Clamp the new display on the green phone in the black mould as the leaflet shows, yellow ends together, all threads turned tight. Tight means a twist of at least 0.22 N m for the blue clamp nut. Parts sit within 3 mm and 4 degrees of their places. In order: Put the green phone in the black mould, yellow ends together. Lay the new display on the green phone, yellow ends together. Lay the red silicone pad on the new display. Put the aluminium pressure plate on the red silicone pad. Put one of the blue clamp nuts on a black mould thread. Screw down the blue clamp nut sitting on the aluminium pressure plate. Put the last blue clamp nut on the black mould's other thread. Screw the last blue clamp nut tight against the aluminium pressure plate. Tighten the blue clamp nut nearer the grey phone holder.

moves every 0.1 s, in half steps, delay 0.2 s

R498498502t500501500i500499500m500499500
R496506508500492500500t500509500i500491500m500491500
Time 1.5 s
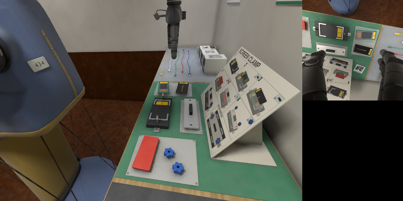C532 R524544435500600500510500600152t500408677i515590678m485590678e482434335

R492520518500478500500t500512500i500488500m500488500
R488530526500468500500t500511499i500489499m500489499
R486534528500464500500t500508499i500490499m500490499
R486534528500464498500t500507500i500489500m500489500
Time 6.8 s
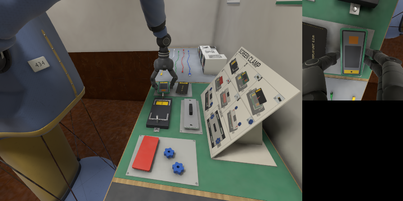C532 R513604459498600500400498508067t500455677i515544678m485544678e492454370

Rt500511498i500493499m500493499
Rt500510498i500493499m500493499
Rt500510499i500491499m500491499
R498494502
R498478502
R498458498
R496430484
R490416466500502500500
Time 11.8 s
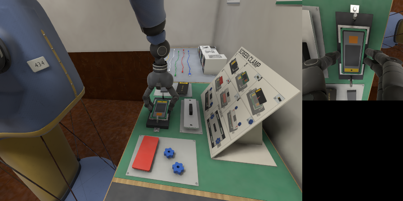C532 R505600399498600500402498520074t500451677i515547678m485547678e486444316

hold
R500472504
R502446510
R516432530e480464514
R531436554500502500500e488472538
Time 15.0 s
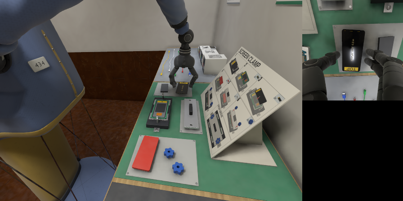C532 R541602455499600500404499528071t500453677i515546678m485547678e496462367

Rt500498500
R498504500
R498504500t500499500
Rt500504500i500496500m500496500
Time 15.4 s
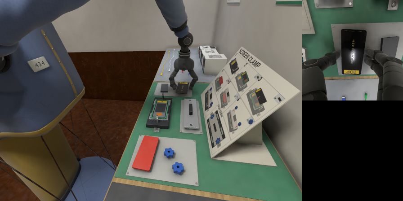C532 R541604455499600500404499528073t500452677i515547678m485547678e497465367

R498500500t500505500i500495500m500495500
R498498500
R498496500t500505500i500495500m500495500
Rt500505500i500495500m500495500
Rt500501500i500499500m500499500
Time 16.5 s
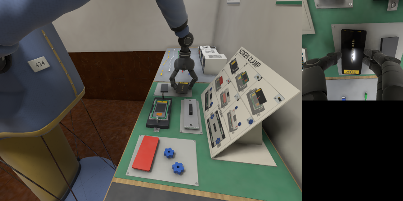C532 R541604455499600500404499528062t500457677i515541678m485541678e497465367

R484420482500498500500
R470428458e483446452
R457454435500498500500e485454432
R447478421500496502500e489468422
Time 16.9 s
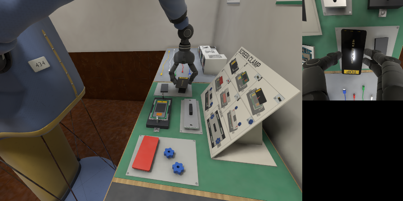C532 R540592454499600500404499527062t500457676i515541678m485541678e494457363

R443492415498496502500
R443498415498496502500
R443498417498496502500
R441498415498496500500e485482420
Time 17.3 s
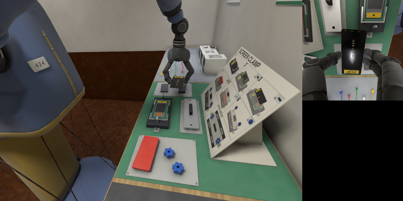C532 R529586437500600500403499525062t500457676i515541678m485541678e491448346

R441498415498496500500e483482422
R443500417498496502500e483486424
R445502419e481490426
R447516423498498502500e485500432
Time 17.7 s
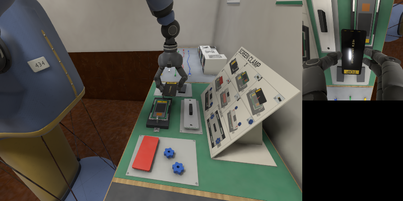C532 R517586419500600500402500522062t500457676i515541678m485541678e488444328

R453532433498496502500e497514442
R470542460e508524468
R486542484e516528490
R496524498e512518500
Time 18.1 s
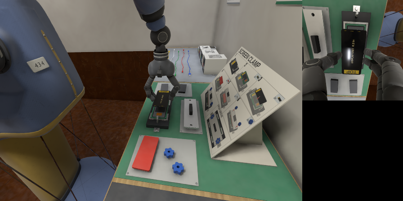C532 R506590402500600499402500520062t500457676i515541678m485541678e484443313

Re504506498
hold
hold
R498498502
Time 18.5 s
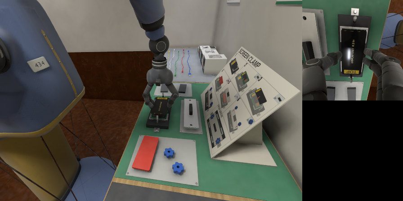C532 R505596399499600499402499519062t500457676i515541678m485541678e486446312

hold
hold
hold
hold
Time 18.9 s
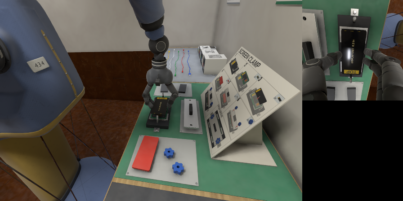C532 R505596399499600499402499520062t500457676i515541678m485541678e486446312

R498498504
hold
hold
hold
R498504502500500498500
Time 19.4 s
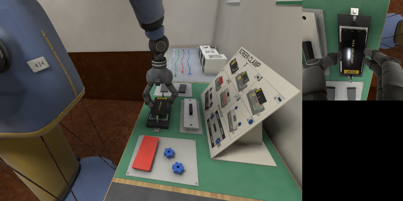C532 R505596400499600499402499520062t500457676i515541678m485541678e486446312

R498512500
R498514500
R500510502
R500504502
hold
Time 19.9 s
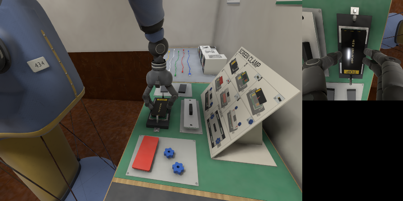C532 R505598399500600499402500520062t500457676i515541678m485541678e487448313

hold
Rt500506499i500495499m500495499
Rt500502500i500498500m500498500
Rt500499500i500501500m500501500
Rt500498500i500502500m500502500
Rt500497500i500504500m500504500
Rt500496500i500505500m500505500
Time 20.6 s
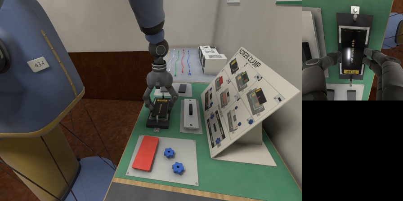C532 R505599399500600499402500519063t500456677i515542678m485542678e488449313

Rt500496500
Rt500497500i500503500m500503500
hold
hold
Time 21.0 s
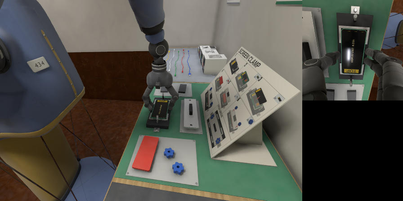C532 R505599399500600499402500520072t500452676i515546678m485546678e488449313

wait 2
R496468500
R494440490500502500500e472462478
R488432462e459456450
R481442430500502500500e451466421
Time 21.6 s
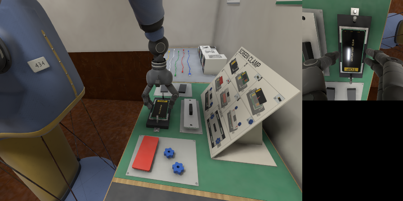C532 R505595399500600499402500520074t500451676i515548678m485548678e487447312

R475466406500504502500e449482403
R471490396500504502500e453496399
R471502396500504502500e453506399
R471502396e451508401
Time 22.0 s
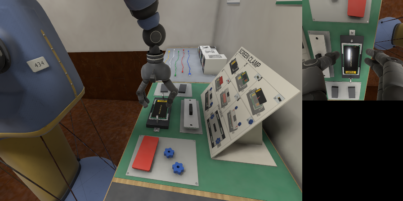C532 R501585382500600500402500522074t500451676i515548678m485548678e476439297

R471502396500502502500e445510401
R469502396500504502500e439512403
R469508396e439520405
R473516402498504500500
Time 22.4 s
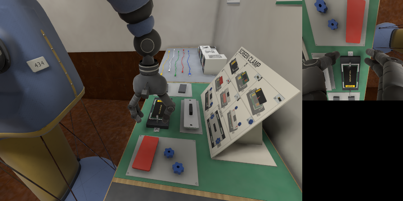C532 R495586359499600501403499524074t500451676i515548678m485548678e465440275

R481528430e471548428
R488536462e497562446
R496524486e506546472
hold
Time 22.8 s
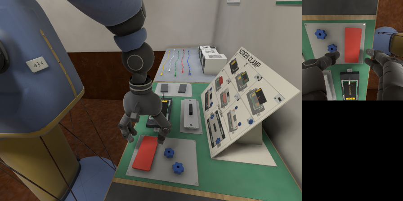C532 R490591340499600501404498526074t500451676i515548678m485548678e453447256

hold
hold
R496520500t500504500i500496500m500496500e512538486
R496544498t500503500i500498500m500498500e524570478
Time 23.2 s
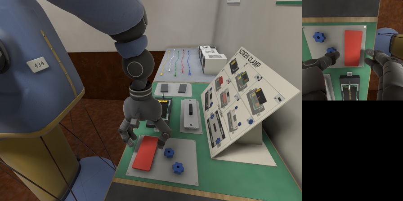C532 R489593339498600500404498526074t500451676i515548678m485548678e454452253

R498544500t500503500i500497500m500497500e522566480
R498530502498500500500t500503500i500498500m500498500e518550486
R498512504t500501500i500499500m500499500
Ri500499500m500499500
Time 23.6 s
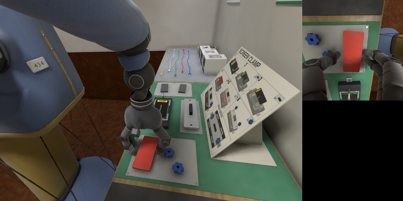C532 R489601339498600500404498526069t500454676i515545678m485545678e458461250

hold
hold
Rt500504500i500496500m500496500
Rt500505500i500490500m500490500
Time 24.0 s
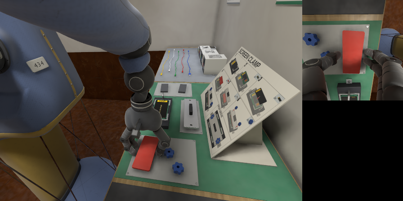C532 R489602339498600499404498526067t500455676i515544678m485544678e460464250

Rt500505500i500495500m500495500
Rt500505500i500495500m500495500
Rt500501500i500499500m500499500
Rt500503499i500497499m500497499
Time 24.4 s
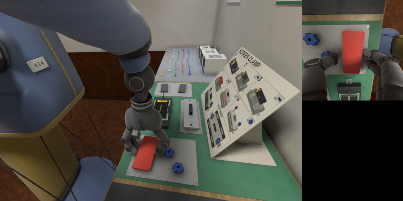C532 R489603339498600499404498526056t500459677i515538678m485538678e460464250

Rt500506499i500494499m500494499
R498498502t500508499i500493499m500493499
Ri500494499m500494499
Rt500508499i500494499m500494499
R498494502
R498480502e490516482
R500462504e484520474
R502436514
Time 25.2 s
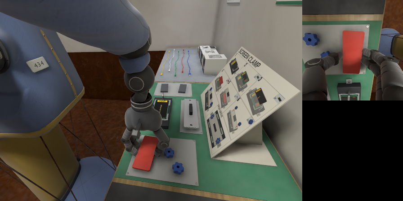C532 R489602339498600499404498526053t500461677i515536678m485537678e459464250

R506416532500498500500
R515430566
R523458592498496500500e551464571
R527484604e569478591
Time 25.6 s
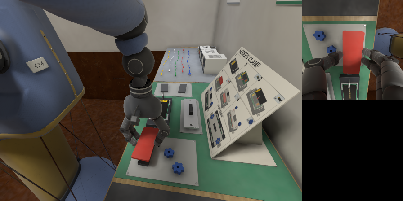C532 R490590342498600500403498526053t500461677i515536678m485537678e457462248

R527494606500496500500e567488589
R525498606e561496587
R525496606502498500500e557498587
R525498606500496500500e557504591
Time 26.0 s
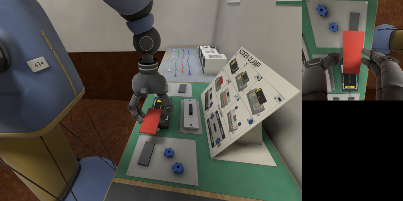C532 R495585363498600499403498523053t500461677i515536678m485537678e470456268

R525500606500496498500e553506593
R525514602e549512589
R521528590502498498500e545522579
R513540560e535530552
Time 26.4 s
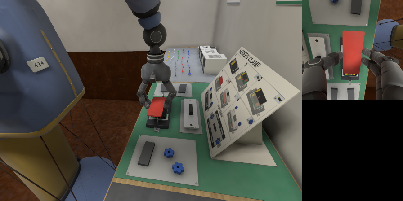C532 R501585386498600498402498521053t500461677i515536678m485537678e483455290

R506542526
R500528506
hold
hold
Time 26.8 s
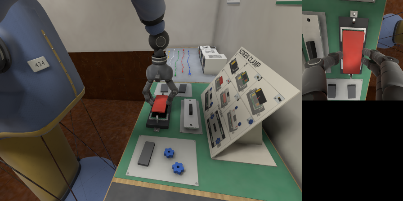C532 R505593399498600499402499520053t500461677i515536678m485537678e491460303

hold
hold
R498498502
R498500502
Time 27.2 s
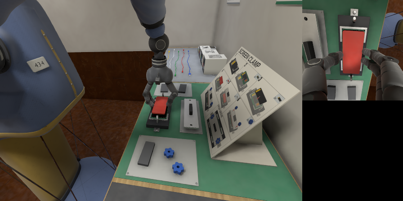C532 R505595400499600499402499520053t500461677i515536678m485537678e491461303

R498506502
R498512502
R498514502
R498510502
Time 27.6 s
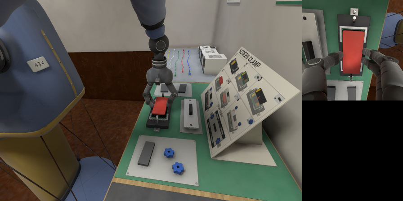C532 R505596399499600499402499520053t500461677i515536678m485537678e491461303

R498504502
hold
hold
Rt500506498i500495499m500495499
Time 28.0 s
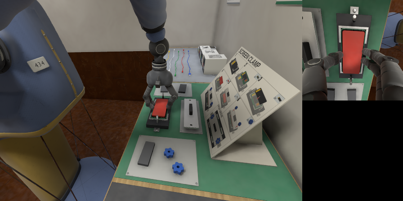C532 R505598399499600499402499520053t500461677i515536678m485537678e492463303

Rt500502500i500498500m500498500
Rt500499500i500501500m500501500
Rt500498500i500502500m500502500
Rt500497500i500504500m500504500
Rt500496500i500505500m500505500
Rt500496500i500506500m500506500
Rt500497500
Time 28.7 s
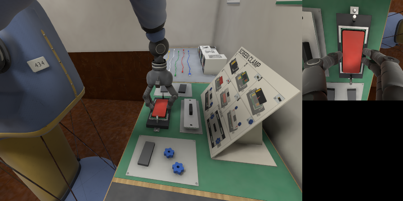C532 R505598399499600499402499520058t500458677i515538678m485539678e492463303

hold
hold
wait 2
R500494502
R502474502
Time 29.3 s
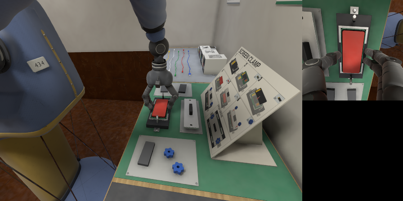C532 R505598399499600499402499520067t500454677i515544678m485544678e492463303

R510450500
R534440494500500502500
R562442489500498504500e482472490
R584462485e492484498
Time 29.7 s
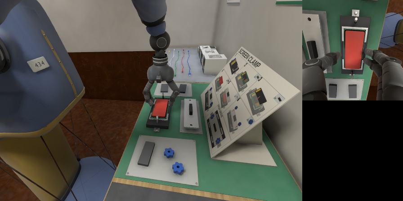C532 R507591399499600500402499520067t500454677i515544678m485544678e491460302

R596486485500500502500e502500504
R600502483500500502500
R592508485502498502500
R568518487
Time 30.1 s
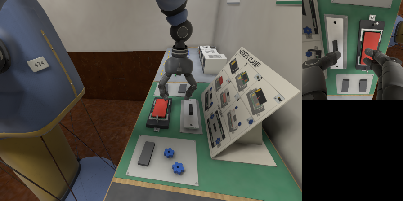C532 R526585396496600500402496519067t500454677i515544678m485544678e489456302

R540526492
R516516498
hold
hold
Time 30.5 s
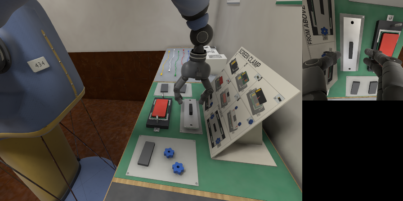C532 R539589393494600501402494519067t500454677i515544678m485544678e492461303

hold
R498500502
hold
R498500502
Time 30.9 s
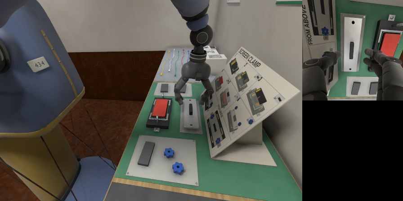C532 R539590393495600501402495519067t500454677i515544678m485544678e492462303

hold
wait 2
R498504502t500509500i500492500m500492500
R500508502t500512500i500488500m500488500
R500510502t500512500i500488500m500488500
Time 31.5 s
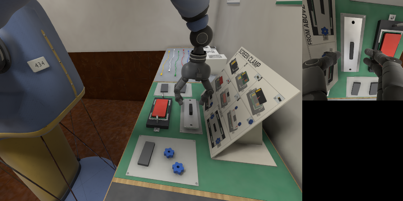C532 R539590393495600501402495519067t500454677i515544678m485544678e492462303

R498510502t500512500i500488500m500488500
R498510500t500502500i500499500m500499500
R498510500t500505499i500496499m500496499
R500508502500502500500t500504500i500495500m500495500
